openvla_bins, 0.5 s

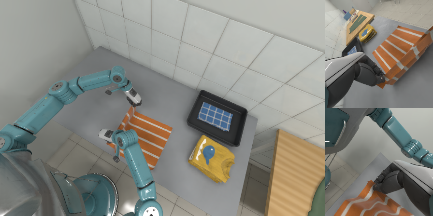R -281 166 772, -21 40 89, -87 -49 2, 0, tips 14 39 125, 19 52 126, 4 49 126. L -172 -19 880, -21 40 89, -87 -49 2, 0, tips 14 -39 125, 20 -51 126, 4 -50 125. Base. Camera 1692, 7 -47 -88

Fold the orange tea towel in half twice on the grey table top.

152 131 112 131 120 130 0 128 128 128 128 128 128 128 128 128 150 131 113 131 120 131 0 128 128 128 128 128 128 128 128 128 128 128 128
